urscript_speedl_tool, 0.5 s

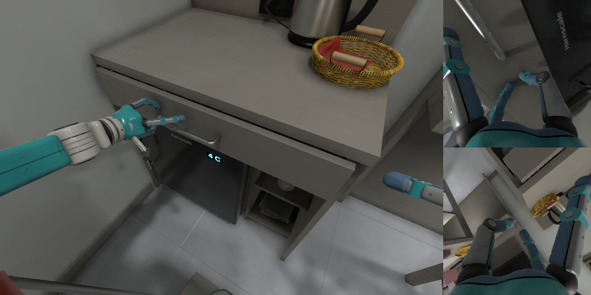R 251 171 83, 24 61 75, 18 -79 58, 16, tips 0 -15 123, 96 0 109, 0 15 123, -96 0 108. L -173 366 445, 50 31 81, 6 92 -39, 15, tips 0 14 123, 96 0 109, 0 -14 123, -96 0 109. Base. Head 31 49. Camera 408, 0 75 66, 100 0 0

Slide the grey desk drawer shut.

speedl(in_tool([0.000, 0.000, 0.000, 0.00, 0.00, 0.00]), a=5) # right
rq_move(222) # right
set_thumb([0.000, 0.000, 0.000]) # right
set_index([0.000, 0.000, 0.000]) # right
set_middle([0.000, 0.000, 0.000]) # right
set_ring([0.000, 0.000, 0.000]) # right
speedl(in_tool([0.000, -0.006, 0.019, 0.00, 0.00, 0.00]), a=5) # left
rq_move(218) # left
set_thumb([0.000, 0.000, 0.000]) # left
set_index([0.000, 0.000, 0.000]) # left
set_middle([0.000, 0.000, 0.000]) # left
set_ring([0.000, 0.000, 0.000]) # left
set_base([0.000, 0.000, 0.000])
set_head([0.00, 0.00])
